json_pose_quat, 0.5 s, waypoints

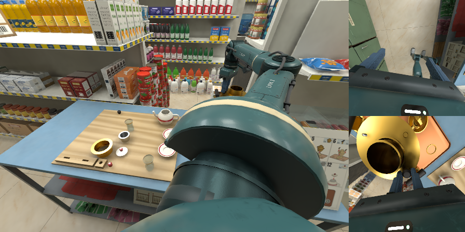R 124 -796 1052, 0 -1 -100, 29 96 -1, 23. L 452 370 1133, 0 0 -100, 0 -100 0, 110. Base. Head -63 38. Camera 69 -76 1383, 36 -70 -61, -89 -46 0
{"right": {"position": [0.124, -0.796, 1.052], "rotation": [0.003, 0.147, 0.989, -0.007], "gripper": 0.023}, "left": {"position": [0.452, 0.370, 1.133], "rotation": [0.000, 1.000, 0.000, 0.000], "gripper": 0.110}, "base": [0.000, 0.000, 0.000], "head": [-1.098, 0.663]}

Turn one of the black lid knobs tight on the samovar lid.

{"right": {"rotation": [0.001, 0.147, 0.989, -0.006], "gripper": 0.039}, "left": {"rotation": [0.000, 1.000, 0.000, -0.001]}, "head": [-1.096, 0.663]}
